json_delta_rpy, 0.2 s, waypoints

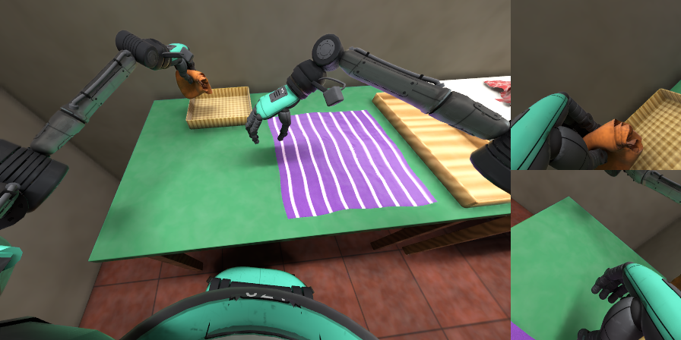R 483 4 141, -1 3 -100, -19 98 3, 52, tips 15 14 125, 21 80 125, 4 80 126, -12 81 122, -28 83 109. L 730 283 181, 39 -4 -92, -92 7 -40, 9, tips 10 -26 124, 21 -50 125, 2 -50 127, -12 -49 122, -28 -49 109. Base. Head 5 47. Camera 137 7 474, 57 6 -82, 9 -100 -1

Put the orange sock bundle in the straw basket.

{"right": {"position": {"x": -0.2, "y": -0.2, "z": 0.0}, "rotation": {"roll": 0.1, "pitch": 0.0, "yaw": 0.0}, "thumb": {"thumb_x": 0.0, "thumb_y": 0.0, "thumb_z": 0.1}, "index": {"index_x": -0.2, "index_y": 0.0, "index_z": 0.2}, "middle": {"middle_x": 0.0, "middle_y": 0.2, "middle_z": 0.0}, "ring": {"ring_x": 0.0, "ring_y": 0.2, "ring_z": 0.0}, "little": {"little_x": 0.0, "little_y": -0.3, "little_z": -0.2}}, "left": {"position": {"x": 47.8, "y": -15.7, "z": -0.6}, "rotation": {"roll": 0.5, "pitch": -0.5, "yaw": 9.6}, "grip": 0.00, "thumb": {"thumb_x": 9.9, "thumb_y": -47.8, "thumb_z": -22.8}, "index": {"index_x": -3.4, "index_y": 25.2, "index_z": -13.4}, "middle": {"middle_x": 2.8, "middle_y": 15.1, "middle_z": -8.6}, "ring": {"ring_x": 1.1, "ring_y": 7.0, "ring_z": -3.5}, "little": {"little_x": 0.1, "little_y": -0.7, "little_z": 0.0}}, "base": {"forward": 0.1, "left": 0.1, "turn_left": 0.0}, "head": {"pan": 0.2, "tilt": -0.1}}
